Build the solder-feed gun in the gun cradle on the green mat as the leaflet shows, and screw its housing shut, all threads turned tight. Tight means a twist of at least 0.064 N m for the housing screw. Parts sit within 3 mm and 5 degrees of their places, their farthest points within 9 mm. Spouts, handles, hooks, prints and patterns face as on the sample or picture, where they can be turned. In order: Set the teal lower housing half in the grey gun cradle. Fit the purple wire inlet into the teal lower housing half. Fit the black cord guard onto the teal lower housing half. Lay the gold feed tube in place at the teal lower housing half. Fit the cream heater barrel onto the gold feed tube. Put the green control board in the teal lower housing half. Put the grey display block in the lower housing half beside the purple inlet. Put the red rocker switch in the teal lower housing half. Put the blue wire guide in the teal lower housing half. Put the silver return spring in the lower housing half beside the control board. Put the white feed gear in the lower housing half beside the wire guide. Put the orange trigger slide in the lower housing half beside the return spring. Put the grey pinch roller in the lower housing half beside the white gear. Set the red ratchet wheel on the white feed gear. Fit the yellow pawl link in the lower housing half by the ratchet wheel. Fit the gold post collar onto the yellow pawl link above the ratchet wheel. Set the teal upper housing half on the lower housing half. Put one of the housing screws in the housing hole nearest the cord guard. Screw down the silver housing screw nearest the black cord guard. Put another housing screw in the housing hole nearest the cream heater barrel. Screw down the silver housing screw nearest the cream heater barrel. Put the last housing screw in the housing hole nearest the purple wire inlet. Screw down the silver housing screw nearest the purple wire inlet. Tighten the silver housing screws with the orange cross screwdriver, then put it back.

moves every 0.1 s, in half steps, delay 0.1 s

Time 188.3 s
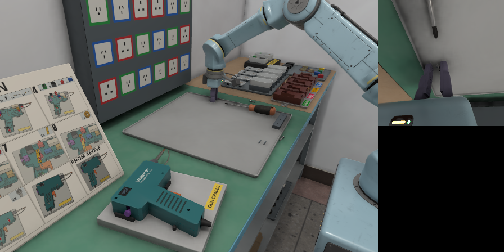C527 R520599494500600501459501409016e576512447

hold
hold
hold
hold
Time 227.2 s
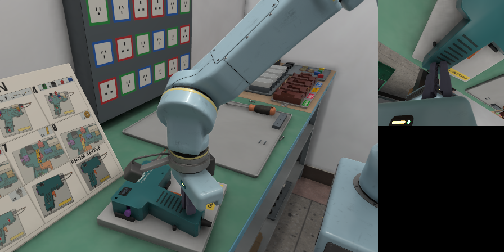C527 R496588337499600500455500589007e558484336

R500500500500522500500
R500500500500522500500
R500500500500516500500
hold
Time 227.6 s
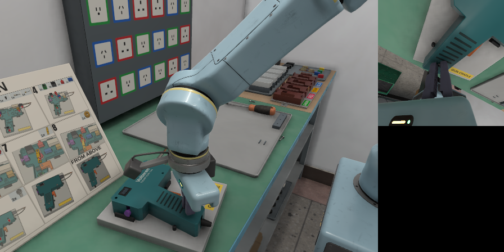C527 R496588337499600500466500594007e559485335

R500500500500504500500
hold
hold
R500500500500500500510
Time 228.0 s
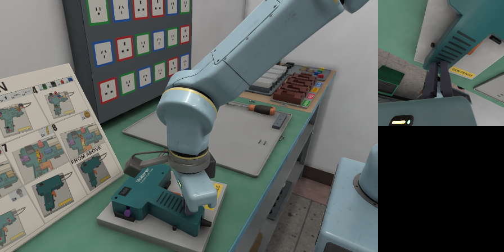C527 R496588337499600500469500595006e559485335

R500500500500500500508
hold
hold
hold
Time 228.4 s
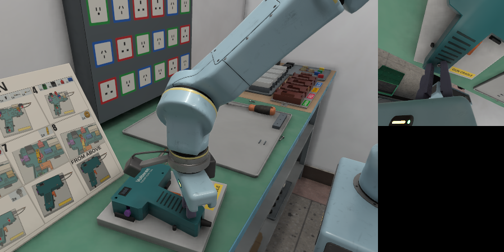C527 R496588337499600500469500595015e559485335

hold
R500496500
R501492502500500500505
R504480509
R510472523
R522476558500502500500
